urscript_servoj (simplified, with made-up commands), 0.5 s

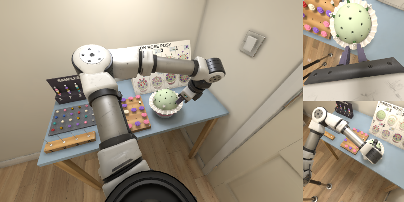R joints -31 111 92 117 90 95 -135, 677 -143 935, 28 29 -92, 76 -65 2, 22. Torso joints 587. Base. Camera 250 -1 1379, 69 -1 -72, -1 -100 0
servoj([-0.5418, 1.9389, 1.5970, 2.0464, 1.5629, 1.6577, -2.3496])
rq_move(205)
set_torso([0.587])
set_base([0.000, 0.000, 0.0000])

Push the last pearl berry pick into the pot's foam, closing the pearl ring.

servoj([-0.8450, 1.8175, 1.4209, 1.8992, 1.3725, 1.6100, -2.1191])
rq_move(196)
